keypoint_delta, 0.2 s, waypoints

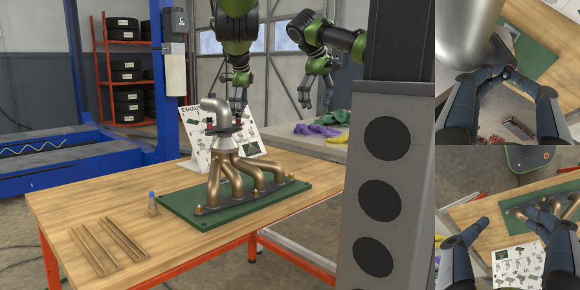R 309 132 1014, 0 100 0, -88 -1 -47, 62, tips 0 -40 145, 12 39 146, -12 39 147. L 73 177 1137, -10 98 -18, 43 20 88, 10, tips 0 13 144, 12 -14 146, -12 -13 146. Base. Camera 453, 0 25 97, 100 1 0

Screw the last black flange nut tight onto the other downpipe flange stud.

R500500500504500502496500498t500500500i500500500 L510500489484497504475501536t500487494i500511496m500512495 B499500500
